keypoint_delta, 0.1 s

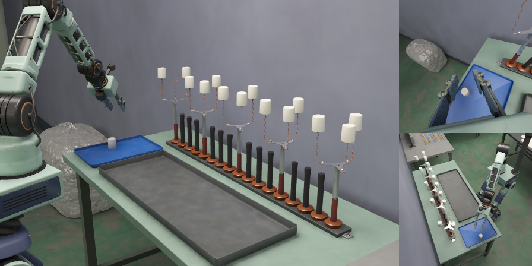R -348 510 1880, 16 71 69, 97 0 -23, 43. Base. Camera 696, -1 32 95, 100 2 0

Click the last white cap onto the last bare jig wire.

R480543498494502497495503500 B500500500
